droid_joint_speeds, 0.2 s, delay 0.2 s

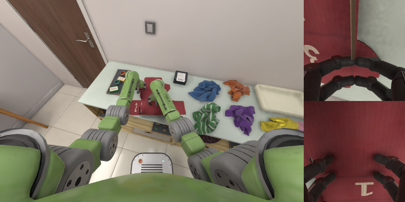R joints -20 6 51 37 32 -106 -36, 561 -33 17, 11 0 -99, 1 100 1, 69, tips 18 -43 144, 18 42 144, -18 43 145, -18 -43 145. L joints -6 31 19 41 31 -81 -61, 714 96 34, 37 -17 -91, 1 98 -17, 0, tips 18 7 131, 18 -5 131, -18 -5 131, -18 7 131. Torso joints 731. Base. Head 0 57. Camera 100 0 764, 54 0 -84, 0 -100 0

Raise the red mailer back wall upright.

[0.00, 0.01, -0.01, 0.00, 0.00, 0.00, 0.00, 0.44, 0.000, 0.003, 0.005, 0.000, 0.008, 0.003, 0.000, 0.000, 0.000, 0.000, 0.000, 0.000, 0.02, 0.19, -0.03, -0.24, 0.15, -0.28, 0.08, 1.00, 0.000, 0.000, 0.000, 0.000, 0.000, 0.000, 0.000, 0.000, 0.000, 0.000, 0.000, 0.000, -0.001, 0.000, 0.000, 0.00, 0.00, 0.00]
